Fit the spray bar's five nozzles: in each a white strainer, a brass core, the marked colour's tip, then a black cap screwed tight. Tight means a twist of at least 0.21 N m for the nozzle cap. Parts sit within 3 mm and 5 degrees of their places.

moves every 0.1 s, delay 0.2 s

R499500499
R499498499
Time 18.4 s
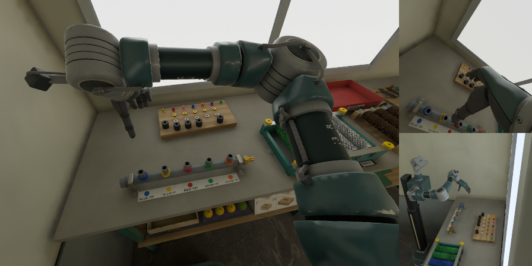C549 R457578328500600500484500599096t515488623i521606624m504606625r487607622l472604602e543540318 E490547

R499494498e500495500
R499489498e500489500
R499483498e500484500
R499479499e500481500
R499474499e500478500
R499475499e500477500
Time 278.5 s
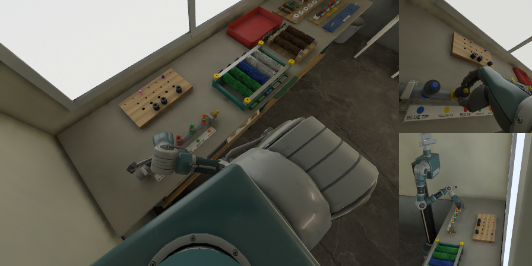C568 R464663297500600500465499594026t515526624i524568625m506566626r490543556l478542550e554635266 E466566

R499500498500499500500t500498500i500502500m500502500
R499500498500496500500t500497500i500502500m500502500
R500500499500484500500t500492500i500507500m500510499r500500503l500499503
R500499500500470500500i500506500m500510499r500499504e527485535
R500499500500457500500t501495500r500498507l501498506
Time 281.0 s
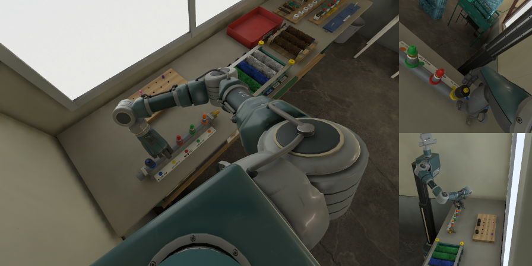C568 R464663297500600500581500441045t515517624i524576625m506577625r490541566l479540560e517595326 E466566

hold
Rt500501500i500499500m500499500
Rt500505500i500495500m500495500
hold
R500500499t500504500i500495500m500495500
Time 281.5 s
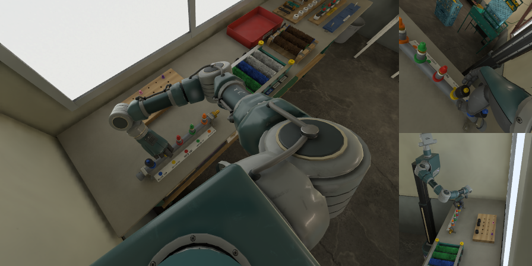C568 R464663297500600500584500445042t515518624i524575625m506575625r490541566l479540560e517595326 E466566

Rt500504500i500495500m500495500
Ri500495500m500495500
Rt500504500i500494500m500495500
Rt500504500i499500500m501500500
Rt500504500i500501500
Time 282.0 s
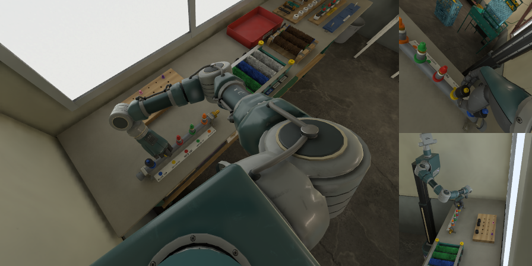C568 R464663297500600500583500445028t515525624i524568626m506568626r490541566l479540560e516595326 E466566

Rt500504500
Rt500504500
Rt500502499i499496499m500497499
Rt500507498i499493498m499494498r500500498l500500498
Rt501512497i499490498m499492498r500500497
Rt501513497m500492498l501500497
R499499499500510500500r500500497
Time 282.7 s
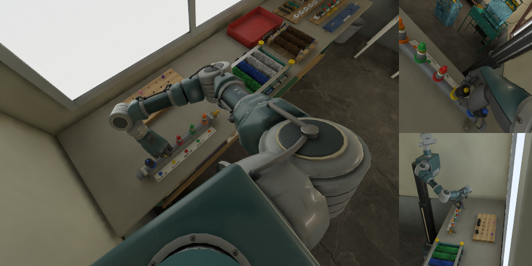C568 R464663297500600500583500445026t515528624i524569625m506568625r490541565l479540559e517595326 E466566

R499499499500525500500t501513496r500500497l501500498
R500500499500538500500l500500498
R500500498500547500500r500500497l500500498
R500500498500552500500e543506501
R499499498500553501500i498492498r500500497l500501498
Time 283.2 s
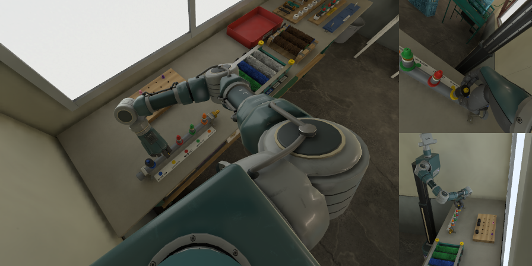C568 R464663297501600500546499411024t515529624i525568626m507568625r490541561l479540555e527598326 E466566

R499499498500553501500
R499499498500552501500
R499499498500550500500t501511497i499494498m499496498r500501498l500501498
R498499498500546500500t501509498i499495499
R498499498500542501500t501510498e534497492
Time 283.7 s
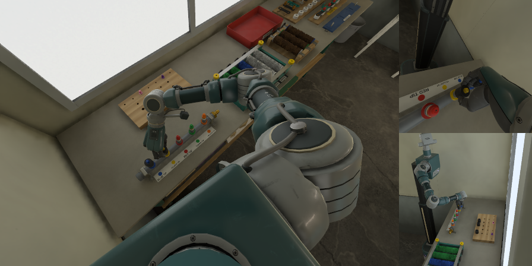C568 R464663296500600500462500407025t515528624i524567626m507567625r490540558l479541553e551599323 E466566

R499499498500539501500m500497499r499501499
R499499498500537501500t501513497
R498499498500535501500t501515496i499494498m500496499r499501499
R498499498500535500500t501516496r500501499
R498499498500535500500
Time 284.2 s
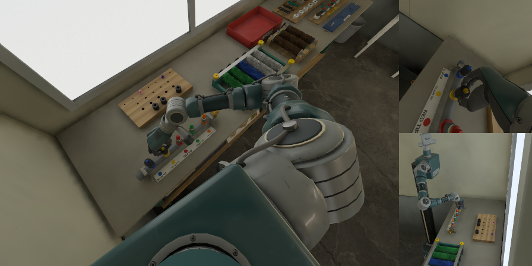C568 R464663296500600499407499463025t515527624i524567625m506566625r490542556l478542551e565601317 E466566

R498499498501536500500t502515496
R498499498501538500500
R498499498501541500500
R498500498501544500500
R499500498501548500500
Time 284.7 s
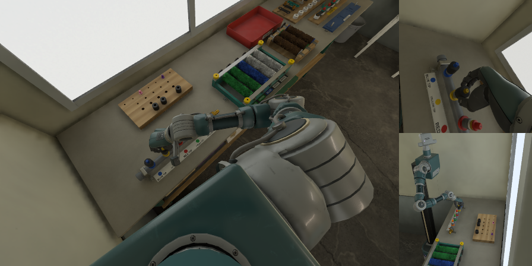C568 R463663296500600499405500530025t514527624i524566625m506566625r490543556l478542551e569614302 E466566

R499500498501551500500
R499500498501546500500
R499500498501538499500
R499500498500524499500
R499500498500510499500
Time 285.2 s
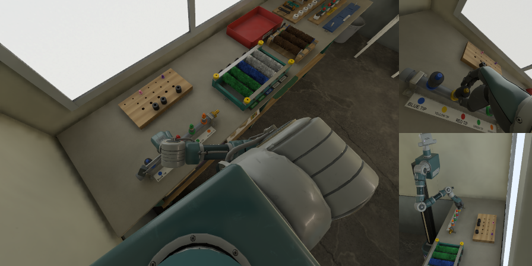C568 R464663297499600500457499590024t514527624i524567625m506567625r490543556l478542551e557631278 E466566

Rt505515496i498494499m500495498
hold
Rt504513497
Rt501506498i500497499m500498499
Rt499500500i501500500m500501500
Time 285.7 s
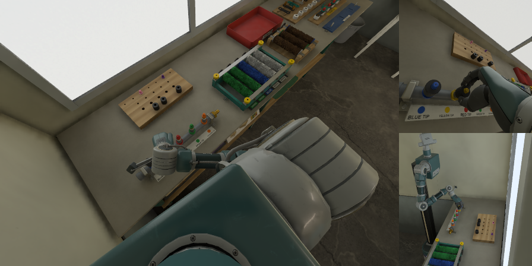C568 R464663296499600500465500594024t515528624i523567626m506567625r490543556l478542551e555633275 E466566

R499499499500499500500t499499500i501501500m500501500
Rt500498500i500502500m500502500
R500500498t500498500i500502500m500502500
R500500498500499500500t500497500i500504500m500504500
R500500499500489500500t501492500i500507500m500508500r500500503l500500503
R500500499500475500500m500506500r500499504l500499503e522484528
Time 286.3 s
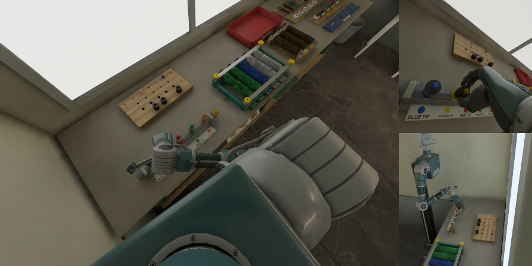C568 R464663296499600500463500593031t514524624i524570626m506570625r490543556l478542551e555633275 E466566

R500500500500461499500r500498507l501497504
R500500500500452499500r500499504l501498505
R500499499500448500500r500500504l500500503
R499499498499447501500r500500502l500500503
R499499499499447500500r500500502
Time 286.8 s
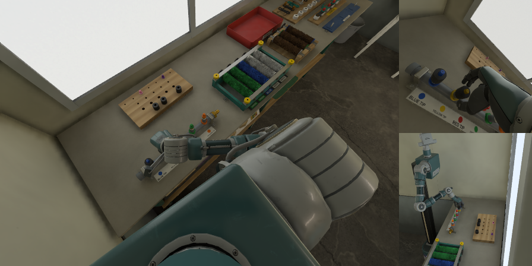C568 R464663296500600501412500547044t515517624i524576626m506576625r490541563l479539557e568619296 E466566

R499499500500449500500r500500502
R499499500499451500500r500500502l500500501
R500499500499452500500r500499501
R500499500499452500500r500499501
R499499498499451500500
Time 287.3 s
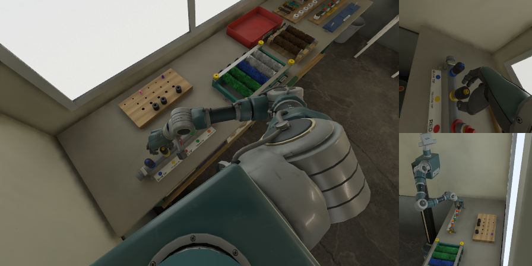C568 R464663296500600500409501458044t515517624i524576626m506576625r490541566l478539559e564600318 E466566

R499499498499449500500
R499499498499447500500
R499500498500447500500
R499499497500447499500
R500500497500446499500m501500500
